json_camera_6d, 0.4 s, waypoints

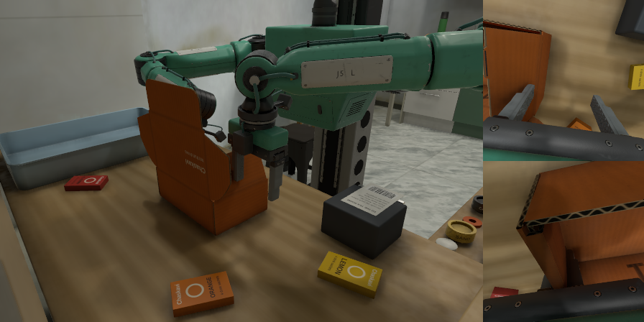R -171 53 850, -30 95 12, 66 29 -69, 9. L 27 43 637, -1 90 44, 66 34 -67, 87. Base. Camera 423, -2 -91 -41
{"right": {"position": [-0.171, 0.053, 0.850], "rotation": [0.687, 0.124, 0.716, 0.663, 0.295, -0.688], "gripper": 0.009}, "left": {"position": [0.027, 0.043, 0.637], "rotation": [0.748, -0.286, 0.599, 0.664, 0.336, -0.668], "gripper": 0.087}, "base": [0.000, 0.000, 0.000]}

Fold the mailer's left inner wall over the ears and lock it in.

{"right": {"position": [-0.171, 0.054, 0.851], "rotation": [0.685, 0.123, 0.718, 0.664, 0.302, -0.685], "gripper": 0.000}, "left": {"position": [-0.002, 0.052, 0.667], "rotation": [0.749, -0.173, 0.640, 0.659, 0.301, -0.689], "gripper": 0.095}, "base": [0.000, 0.000, 0.000]}
